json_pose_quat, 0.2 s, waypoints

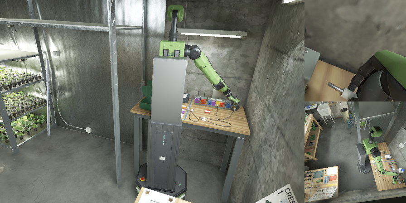R 301 -641 938, -6 -13 -99, -45 -88 15, 8, tips 13 33 124, 22 57 125, 4 55 125, -10 42 56. Base. Camera -1409 -64 1688, 91 12 -40, 15 -99 4
{"arm": {"position": [0.301, -0.641, 0.938], "rotation": [0.073, 0.969, -0.235, -0.015], "gripper": 0.008, "thumb": [0.013, 0.033, 0.124], "index": [0.022, 0.057, 0.125], "middle": [0.004, 0.055, 0.125], "ring": [-0.010, 0.042, 0.056]}, "base": [0.000, 0.000, 0.000]}

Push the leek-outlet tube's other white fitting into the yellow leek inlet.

{"arm": {"position": [0.299, -0.640, 0.939], "rotation": [0.072, 0.969, -0.235, -0.014], "gripper": 0.000, "thumb": [0.018, 0.064, 0.112], "index": [0.021, 0.044, 0.120], "middle": [0.005, 0.041, 0.118], "ring": [-0.010, 0.042, 0.057]}}
